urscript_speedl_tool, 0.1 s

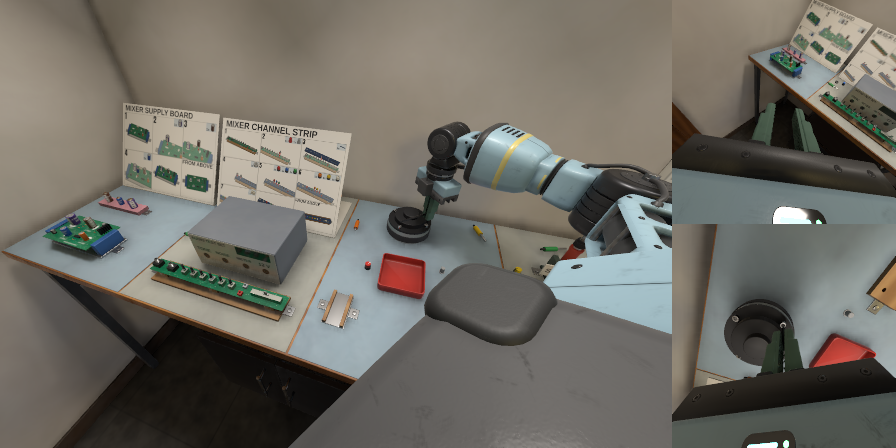R 254 437 565, 1 100 0, 35 0 -94, 4. L -565 270 43, -29 41 86, 95 0 31, 25. Base. Head -40 40. Camera 533, 0 64 77, 100 0 0

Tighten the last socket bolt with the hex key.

speedl(in_tool([0.004, -0.003, 0.014, 0.00, 0.01, -1.43]), a=5) # right
rq_move(254) # right
speedl(in_tool([0.000, 0.000, 0.000, 0.00, 0.00, 0.00]), a=5) # left
rq_move(196) # left
set_base([0.000, 0.000, 0.00])
set_head([0.00, 0.00])
